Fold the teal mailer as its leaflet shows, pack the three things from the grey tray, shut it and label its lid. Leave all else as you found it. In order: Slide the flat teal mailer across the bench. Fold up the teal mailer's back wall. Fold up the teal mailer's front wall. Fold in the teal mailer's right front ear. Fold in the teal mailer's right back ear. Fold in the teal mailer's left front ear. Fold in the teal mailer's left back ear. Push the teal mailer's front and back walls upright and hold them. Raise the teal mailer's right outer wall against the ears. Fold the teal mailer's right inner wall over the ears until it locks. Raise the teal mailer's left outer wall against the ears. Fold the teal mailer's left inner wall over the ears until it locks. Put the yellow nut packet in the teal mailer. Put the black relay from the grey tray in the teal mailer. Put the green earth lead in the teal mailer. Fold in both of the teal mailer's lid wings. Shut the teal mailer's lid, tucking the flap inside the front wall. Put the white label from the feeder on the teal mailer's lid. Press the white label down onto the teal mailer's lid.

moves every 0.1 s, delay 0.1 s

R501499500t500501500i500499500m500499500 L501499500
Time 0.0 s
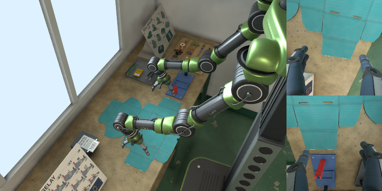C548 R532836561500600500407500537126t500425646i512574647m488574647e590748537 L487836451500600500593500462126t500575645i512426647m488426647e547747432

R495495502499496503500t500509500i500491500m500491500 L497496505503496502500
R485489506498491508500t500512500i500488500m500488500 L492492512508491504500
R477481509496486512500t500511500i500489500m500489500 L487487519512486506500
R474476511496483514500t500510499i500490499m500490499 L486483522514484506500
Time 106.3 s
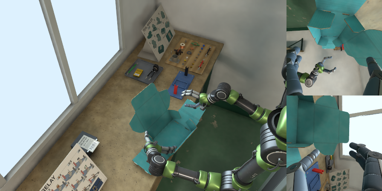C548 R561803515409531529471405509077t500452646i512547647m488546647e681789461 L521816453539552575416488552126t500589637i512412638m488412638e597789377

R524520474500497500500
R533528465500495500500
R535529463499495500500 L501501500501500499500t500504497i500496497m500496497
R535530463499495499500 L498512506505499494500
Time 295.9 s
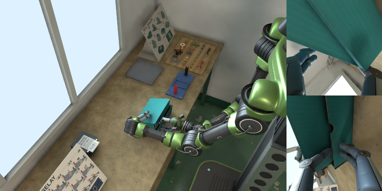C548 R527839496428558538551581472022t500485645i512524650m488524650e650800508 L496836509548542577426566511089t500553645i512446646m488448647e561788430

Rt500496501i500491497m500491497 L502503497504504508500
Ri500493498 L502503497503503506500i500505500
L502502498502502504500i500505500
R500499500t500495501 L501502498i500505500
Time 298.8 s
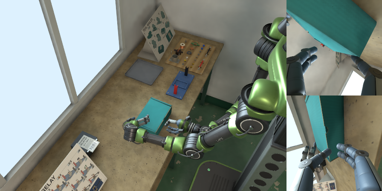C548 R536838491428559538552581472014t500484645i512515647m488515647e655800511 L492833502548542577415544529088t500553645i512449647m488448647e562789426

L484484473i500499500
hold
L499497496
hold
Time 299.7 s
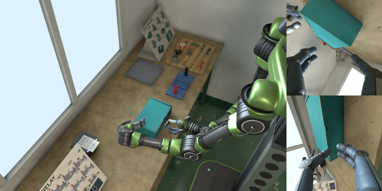C548 R536838491429559538552581472014t500484645i512515647m488515647e655800511 L487828494548542577415544529088t500553645i512448646m488448647e558787423

R491488510481511497500t500477500i500522500m500522500 L486503486504481490500t500488500i500512500m500512500
R490487510480511496500t500474500i500525500m500525500 L485503485504480489500t500488500i500512500m500512500
R490487511480511496500t500473500i500528500m500528500 L484503485504479488500t500488500i500512500m500512500
R490487511480511496500t500473499i500529499m500529499 L484502485505479488500t500488500i500512500m500512500
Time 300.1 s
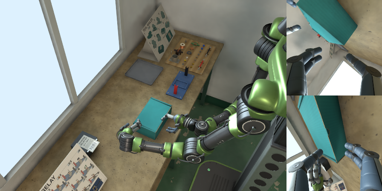C548 R533834494435569532550570449065t500458646i512539647m488539647e653800509 L481829489535533588416553513059t500538645i512462646m488462647e561789421

R490487511480512496500t500473499i500529499m500529499 L485503486505479488500t500488500i500512500m500512500
R490487512480512496500t500480500i500517500m500516500 L484503486505480489500t500496500i500504500m500504500
R491488512480511497500i500510500m500510500 L484503485504480489500t500494498i500505499m500505499
R491488512480511497500t500496500i500505500m500505500 L484503485504480489500t500497500i500503500m500503500
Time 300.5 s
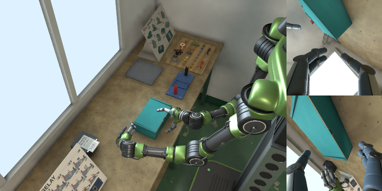C548 R529830498443579523544553427126t500427646i512570647m488570647e648800507 L475830484516524596424565496036t500527645i512473646m488473647e564791418

R491487512480511496500 L484503485505479489500t500496500i500504500m500505500
R490486512480511496500 L484503486505479489500t500501500i500500501m500501500
R490487513480511496500 L484503486505480488500t500491497i500507498m500507498
R490487513480511496500 L484503486505480488500t500499500i500502500m500502500
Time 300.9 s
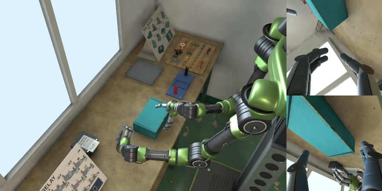C548 R526826502448585509535531412126t500425646i512574647m488574647e643800506 L468831479494518598437575483030t500523645i512476647m488477646e567793416

R491487513479511496500 L484503485506480489500t500496499i500504499m500504499
R491487513479511496500 L484504485506480489500t500504502i500498501m500498501
R492487513480511496500 L483504485506480489500t500502502i500499501m500499501
R491487513480510496500 L483504485506479489500t500502501
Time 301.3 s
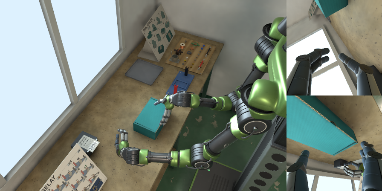C548 R522822506453588494523506403126t500425646i512574647m488574647e635798506 L462832474473513595453585475025t500521645i512479646m488480646e569794415

R491487514480510497500 L483504485506479489500
R491487514479510496500 L483504485506480489500
R492487514479510496500 L482504486506480489500
R492487514479510496500 L482505486506480489500
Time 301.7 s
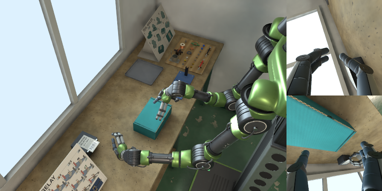C548 R519818510455586478511481403126t500425646i512574647m488574647e628797508 L455834468452512587472592472027t500522645i512478647m488479647e571794415

R493488514479510496500 L482505486507479489500
R492487514480510496500 L482505485507479489500
R492487514480510496500 L482504485507480490500
R492487514479510496500 L482504485507480490500
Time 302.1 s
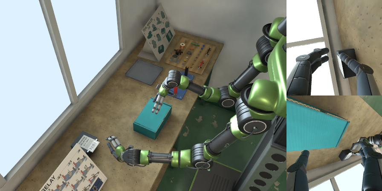C548 R515814514455581462498457410126t500425646i512574647m488574647e621794512 L447836463434513574492597475027t500522645i512478647m488479647e570794415

R493487514479510496500 L482504485507480490500
R493487514479510497500 L482505486507479490500
R493487514479510497500 L482505486506479490500
R494488514479510496500 L483504487506480490500
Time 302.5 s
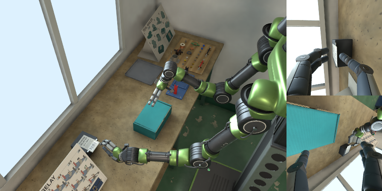C548 R512810519453571448485436425126t500425646i512574647m488574647e615792517 L440838457419516557509598484027t500522645i512478647m488479647e568793416

R494488514479510496500 L489502491504486493500
R494488514479509496500 L495501495
R494488513479509497500
R494488513480509497500
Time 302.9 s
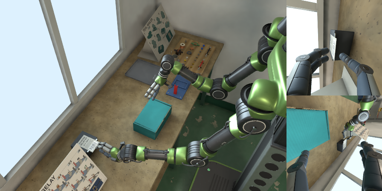C548 R510805523449559437474420446126t500425646i512574647m488574647e611789523 L436840454413521545518598490027t500522645i512478647m488479647e565792417

R496491509486507498500
hold
hold
hold
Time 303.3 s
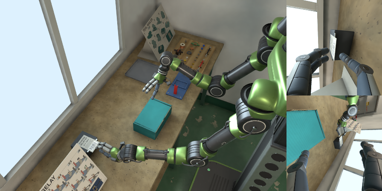C548 R508803526445550433469413461126t500425646i512574647m488574647e609787527 L436840454413521545518598490027t500522645i512478647m488479647e565792417

hold
L495501503
L488502507
L484503509
L485503509
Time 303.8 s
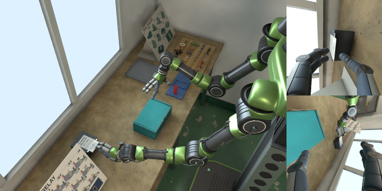C548 R508802526445550433469413461126t500425646i512574647m488574647e609787527 L434840455413521545518598490027t500522645i512478647m488479647e562790418

L486503508
L487502507
L492501505
hold
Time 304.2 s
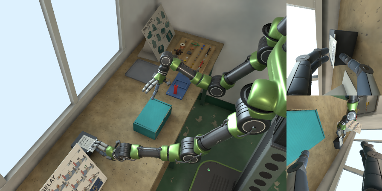C548 R508803526445550433469413461126t500425646i512574647m488574647e609787527 L428842458413520545518598490027t500522645i512478647m488479647e555786420

hold
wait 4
L502498500
hold
hold
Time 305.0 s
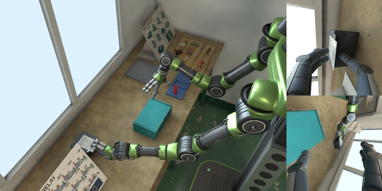C548 R508803526445550433469413461126t500425646i512574647m488574647e609787527 L427842459413521545518598490027t500522645i512478647m488479647e554785420

hold
Lt500497500i500505500m500504500
Lt500496500m500505500
Lt500496500i500506500m500505500
Lt500496500i500506500m500505500
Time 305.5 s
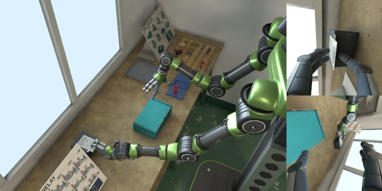C548 R508803526445550433469413461126t500425646i512574647m488574647e609787527 L427842459413521545518598490022t500520645i512481647m488481647e554785420

Lt500496500i500506500m500505500
Lt500496501i500506500m500505500
Lt500496501i500506500m500505500
Lt500495500i500506500m500505500
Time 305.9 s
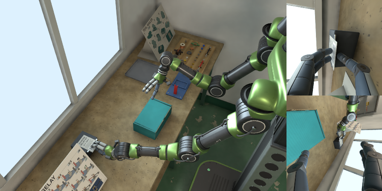C548 R508803526445550433469413461126t500425646i512574647m488574647e609787527 L427842459413521545518598490011t500515645i512488647m488487647e554785420

Lt500494500i500506500m500506500
Lt500494500i500501500m500506500
Lt500494500
Lt500496498i500505498m500503498
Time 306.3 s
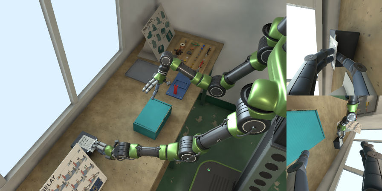C548 R508803526445550433469413461126t500425646i512574647m488574647e609787527 L427842459413521545518598490000t500509646i512492648m488492647e554785420

Lt500491494i500511495m500508495
Lt500486491i500515493m500513493
hold
Lt500486493
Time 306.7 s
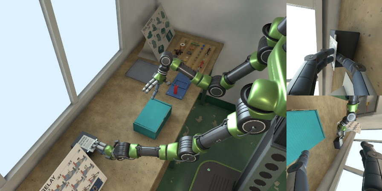C548 R508803526445550433469413461126t500425646i512574647m488574647e609787527 L427842459413520545518598490000t500508645i512493647m488493646e554785420

hold
L502497499
L502494499
L502492499
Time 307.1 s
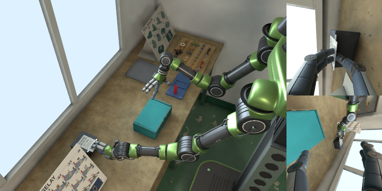C548 R508803526445550433469413461126t500425646i512574647m488574647e609787527 L427841459413520545518598490000t500507644i512494646m488494646e554785420

L503490499m500511495
L505484498
L507478497
L507474497
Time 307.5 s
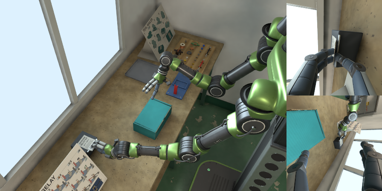C548 R508803526445550433469413461126t500425646i512574647m488574647e609787527 L428839459413521545518598490000t500506644i512494646m488494646e555786420

L507474497
L506473497
L507475497
L505482498
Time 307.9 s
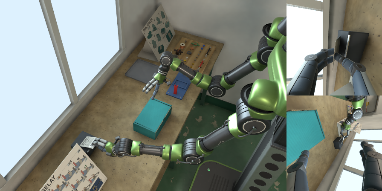C548 R508803526445550433469413461126t500425646i512574647m488574647e609787527 L430830457413521545518598490000t500506644i512494646m488494646e560789419

hold
L502497500
hold
hold
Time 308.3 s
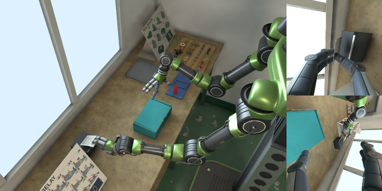C548 R508803526445550433469413461126t500425646i512574647m488574647e609787527 L431826457413521545518598490000t500506644i512494646m488494646e561790418

hold
L518492512501501501500
L535486524
L549482533t500489495i500513494
